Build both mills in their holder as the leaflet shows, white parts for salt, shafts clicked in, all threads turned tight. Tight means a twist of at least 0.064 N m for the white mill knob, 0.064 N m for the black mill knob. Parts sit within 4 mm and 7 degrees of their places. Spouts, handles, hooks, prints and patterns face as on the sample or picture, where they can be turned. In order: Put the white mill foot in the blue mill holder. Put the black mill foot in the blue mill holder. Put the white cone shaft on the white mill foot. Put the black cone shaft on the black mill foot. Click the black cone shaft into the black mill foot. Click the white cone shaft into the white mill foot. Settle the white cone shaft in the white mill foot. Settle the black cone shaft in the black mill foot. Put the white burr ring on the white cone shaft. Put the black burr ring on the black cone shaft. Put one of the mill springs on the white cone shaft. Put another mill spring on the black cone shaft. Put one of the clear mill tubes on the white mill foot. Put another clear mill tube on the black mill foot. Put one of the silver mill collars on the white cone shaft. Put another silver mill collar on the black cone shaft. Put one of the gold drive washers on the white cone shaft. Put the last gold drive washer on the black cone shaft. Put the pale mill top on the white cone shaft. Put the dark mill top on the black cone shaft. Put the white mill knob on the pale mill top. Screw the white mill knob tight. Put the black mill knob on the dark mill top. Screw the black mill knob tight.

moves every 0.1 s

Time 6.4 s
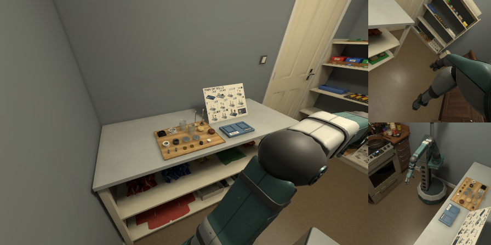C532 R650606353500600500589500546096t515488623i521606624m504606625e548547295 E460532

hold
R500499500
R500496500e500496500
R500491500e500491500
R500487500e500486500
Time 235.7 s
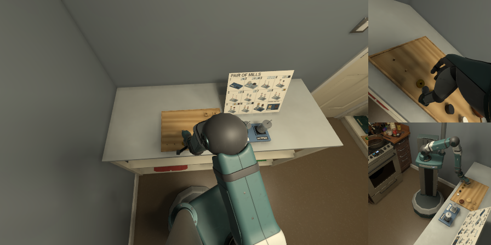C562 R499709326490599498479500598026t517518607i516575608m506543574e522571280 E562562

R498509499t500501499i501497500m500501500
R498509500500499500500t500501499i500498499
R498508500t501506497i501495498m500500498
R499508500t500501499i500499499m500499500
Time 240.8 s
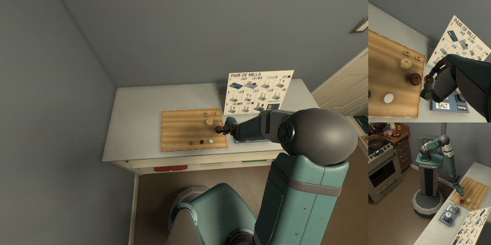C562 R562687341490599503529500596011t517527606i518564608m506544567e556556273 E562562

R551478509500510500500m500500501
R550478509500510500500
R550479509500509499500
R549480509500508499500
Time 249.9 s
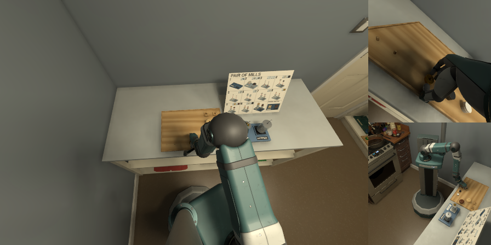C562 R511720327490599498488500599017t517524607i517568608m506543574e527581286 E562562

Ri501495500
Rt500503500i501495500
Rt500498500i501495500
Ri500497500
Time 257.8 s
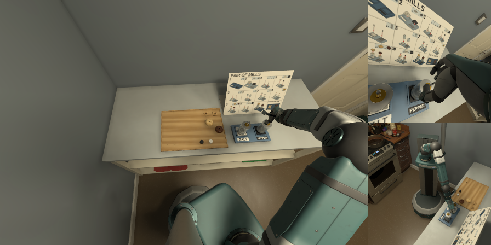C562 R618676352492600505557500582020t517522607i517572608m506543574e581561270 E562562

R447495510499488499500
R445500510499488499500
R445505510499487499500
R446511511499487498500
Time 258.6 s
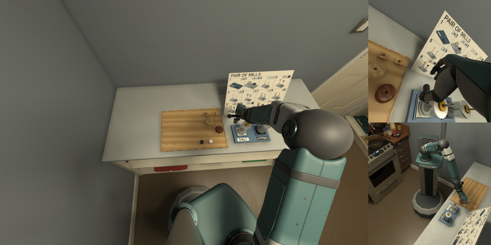C562 R575685359497600501525500597020t517522607i517572608m506543574e563562277 E562562

R448522509500488499500
R448522509500488499500
R449521509500488499500
R453520508500489499500
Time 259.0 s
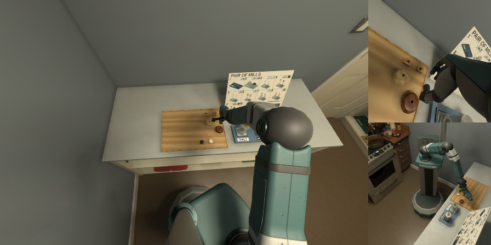C562 R554694362499600500508500600020t517522607i517572608m506543574e554568283 E562562

R458519507500490499500
R471517504500494499500
R485514502500497500500
R494509500
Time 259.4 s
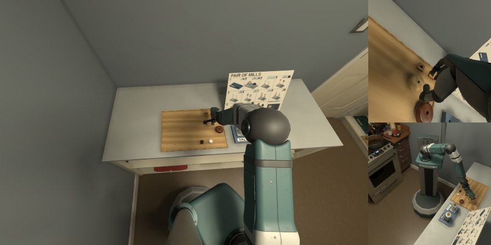C562 R544701364500600499500501600020t517522607i517572608m506543574e548574286 E562562

R498503500
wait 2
Rt500500501i500501502m500500501
Rt501495508i500508510m499501511
Rt502483516i501521517m499513534
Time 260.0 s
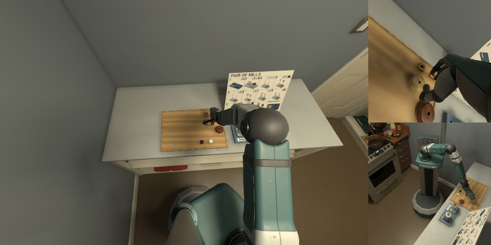C562 R544701364500600499500501600022t517521609i516574611m506543577e548575287 E562562

Rt499472516i505529514m499544548
Rt500472509i507524506m501558539
Rt498481501i505513500m501550518
Rt498491498i503504499m501528502
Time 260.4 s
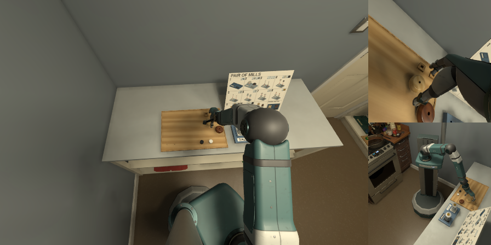C562 R544701364500600499500501600094t517491624i522604625m506595626e548575287 E562562

hold
Ri501501500
Rt500510501i501494501m500493500
R500501500t500517501i501488500m500487500
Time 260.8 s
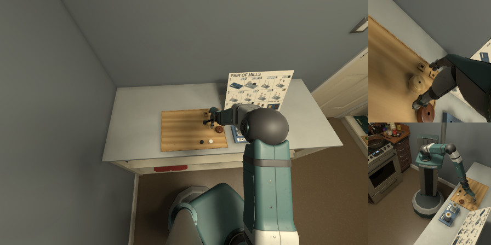C562 R544701364500600499500501600096t515490623i523604625m506604625e548575287 E562562

R499502500i500487500m500487500
R498505501t500505500i500490500m500489500
R498507501500499500500t500503500i500495500m500495500
R498509501m500497500
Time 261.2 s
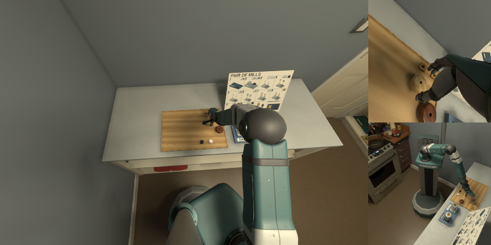C562 R543703364500600499500501600072t515503624i524589625m506590625e547577287 E562562

R498510502
R498511501
R499511500
R500510500
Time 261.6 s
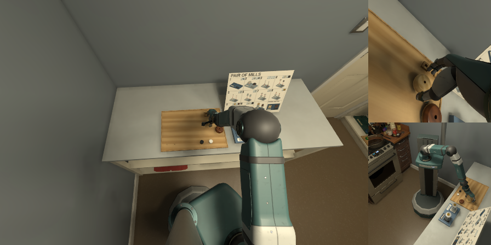C562 R542708365500600499499501600069t515505624i524588625m506589625e547580289 E562562

R500509500
R500507500
R500506500
R500505500
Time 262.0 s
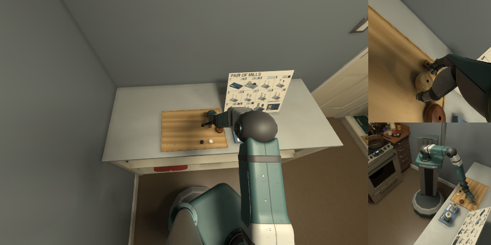C562 R542711365500600499499501600069t515505624i524588625m506589625e547583290 E562562

R500504500
R500503500
hold
hold
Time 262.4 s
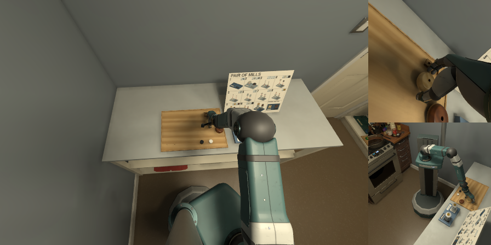C562 R542712365500600499499501600069t515505624i524588625m506589625e547584290 E562562

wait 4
Rt500505500i500495500m500495500
hold
Rt500505500i500495500m500495500
Rt500505500i500495500m501495500
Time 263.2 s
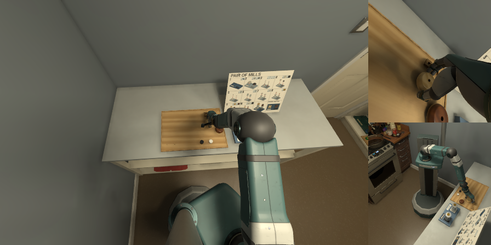C562 R542712365500600499499501600059t515510624i524583625m506584625e547584290 E562562

Rt500505500i500495500m501495500
Ri500495500m500495500
Rt500504500i500495500m500495500
Rt500499500i500495500m500495500
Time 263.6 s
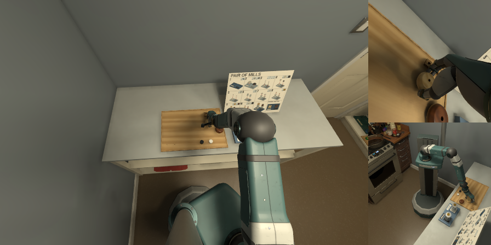C562 R542712365500600499499501600051t515513624i524578625m506579625e547584290 E562562

Rt500502500i500499500m500499500
Rt500508500i500498500m500498500
Rt501515499i499497500m500497499
Rt501515498i499495499m500495498
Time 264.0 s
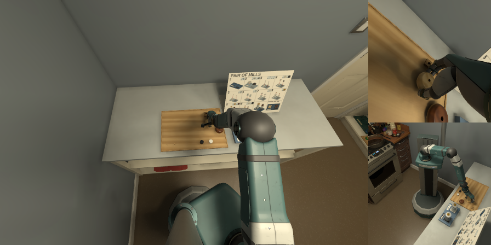C562 R542712365500600499499501600049t516515625i524578626m507579625e547584290 E562562

R500496499t501515498i499493499m500493498
R500490499t500513498i500492499m500492498
R503480499
R507470498500501500500
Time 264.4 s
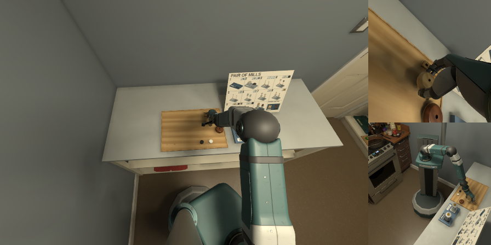C562 R543707365500600500500500600048t515515624i524577625m507578625e547581289 E562562

R517464495500503500500
R529465490500505500500
R538467486500507500500
R542467486500508500500
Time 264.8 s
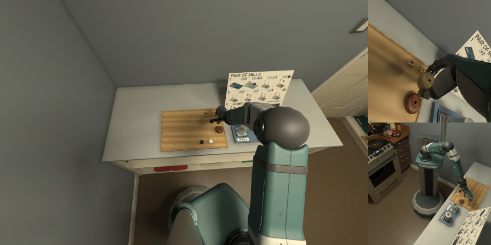C562 R555692361500600500508500600048t515515624i524577625m507578625e552568283 E562562

R542467486500508500500
R543467486500508500500
R543468486499508500500
R543468485499508500500t502514498i499493499m499493499
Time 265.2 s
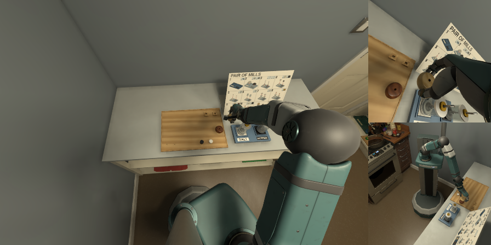C562 R573678355500600500520500598048t515515624i524577625m507578625e559557274 E562562

R543467485500509500500
R544467486500509500500
R541470486499508500500
R535475488499506500500
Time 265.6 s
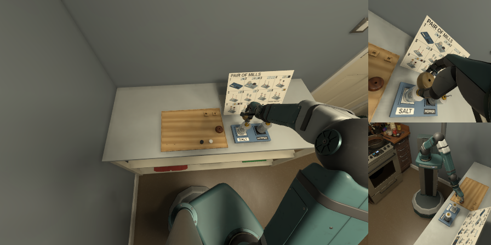C562 R589665350499600500532500595048t516515624i524577625m506578625e565549265 E562562

R525482491500505500500
R516489495
R508494497500501500500
hold
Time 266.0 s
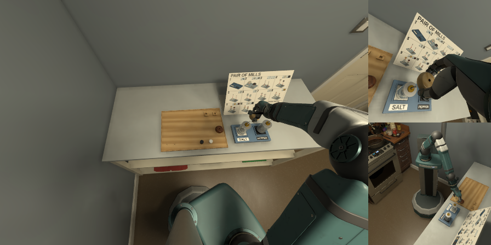C562 R595661348500600500535500594048t516515624i524577625m506578625e567546261 E562562

R501499500500500500500
R501500500
hold
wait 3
R500505500t500514498i499493499
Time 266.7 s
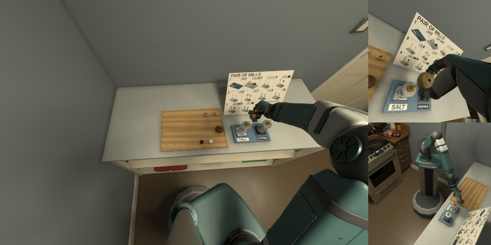C562 R595661348500600500535500594048t516515624i524577625m506578625e567546261 E562562

R500512500
R499519500
R499522500
R499519500
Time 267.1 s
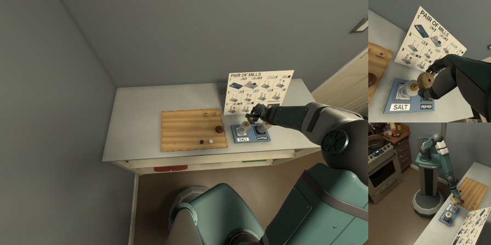C562 R595669348500600500535501594048t516515624i524577625m506578625e568550264 E562562

R500513500
R500508499
R500506499
hold
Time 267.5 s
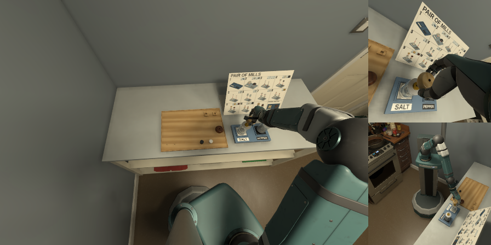C562 R595673348500600500535500594048t516515624i524577625m506578625e569552267 E562562

R500501500
hold
hold
R500507500
R500514500
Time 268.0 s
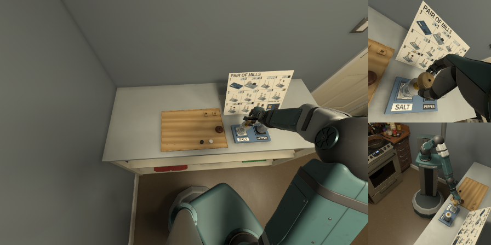C562 R595675348500600500535500594048t516515624i524577625m506578625e569553267 E562562

R500517500
R500517500
R500513500
R500509499
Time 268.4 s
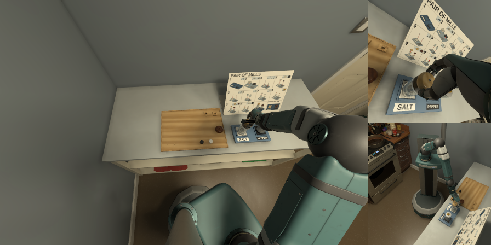C562 R595681348500600500535500594048t516515624i524577625m506578625e570557271 E562562

R500504500
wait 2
R500500499
Rt499510499i499495499m501495499
Rt500503500i500498500m500498500
